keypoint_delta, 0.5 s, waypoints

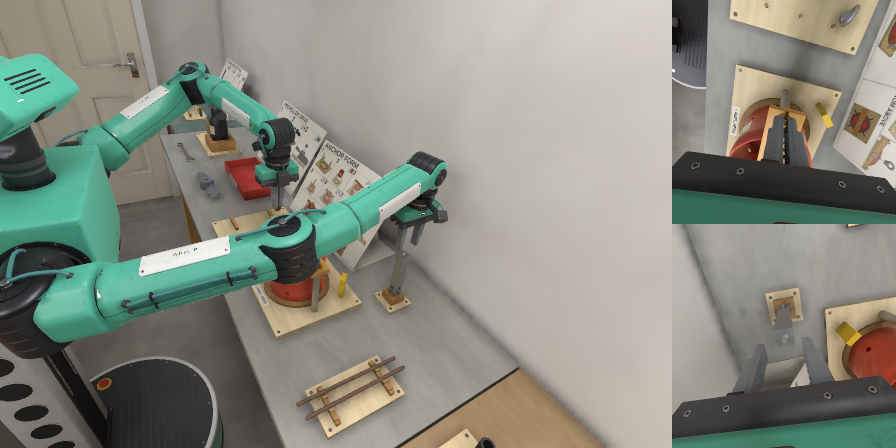R 231 547 707, 0 100 0, -87 0 -50, 42. L -124 547 852, -1 100 0, 83 1 56, 3. Base. Camera 768, 5 58 81, 100 -8 0

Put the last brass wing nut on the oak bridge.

R500500501502501500502501500 L513499489498500497506501502 B500500500
